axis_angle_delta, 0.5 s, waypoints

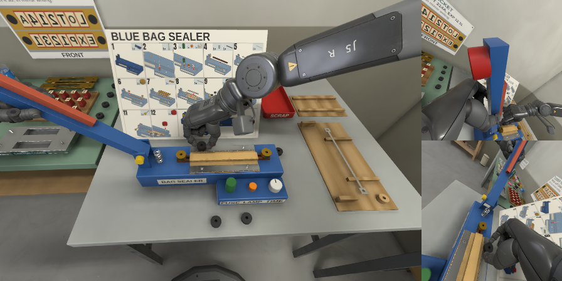R 454 -6 87, 0 1 -100, 26 96 1, 11, tips 15 28 125, 15 65 126, 6 43 74, -10 40 66, -21 40 59. L 432 269 243, -3 -99 -17, -100 3 0, 16, tips 15 -25 124, 15 -66 126, 6 -45 62, -10 -43 55, -22 -41 51. Base. Head -4 40. Camera 166 -4 446, 63 -6 -77, -7 -100 1

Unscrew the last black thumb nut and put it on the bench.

right position: 0.1 -0.1 -0.1; rotation: -0.01 0.00 1.00 54.2; gripper: 0.0; thumb: 0.2 1.3 -0.4; index: 0.2 -1.1 -0.3; middle: 0.0 0.0 -0.4; ring: 0.0 0.0 -0.4; little: 0.0 0.0 -0.3
left position: 0.0 0.0 0.0; rotation: 0.79 0.52 -0.32 0.6; gripper: 0.1; thumb: 0.3 -1.5 -0.4; index: 0.2 1.6 -0.4; middle: 0.0 0.0 0.0; ring: 0.0 0.0 0.0; little: 0.1 0.1 0.1
base: 0.0 0.0 0.0
head: 0.3 -0.1
